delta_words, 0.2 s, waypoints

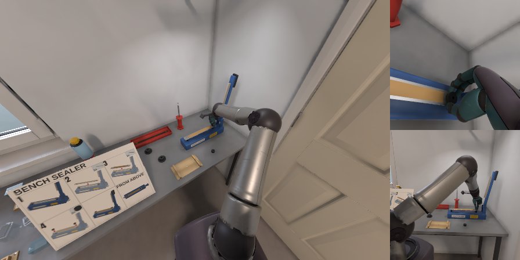R 136 625 757, 17 99 4, -22 0 98, 17, tips 14 30 124, 25 62 126, 6 61 125, -10 42 56, -22 42 51. Base. Camera 1461, 0 67 74, 100 0 0

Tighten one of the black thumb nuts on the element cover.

R away 1 cw 19 close 15t507520493i497490496m501492496r500500500l500500500 B500500500
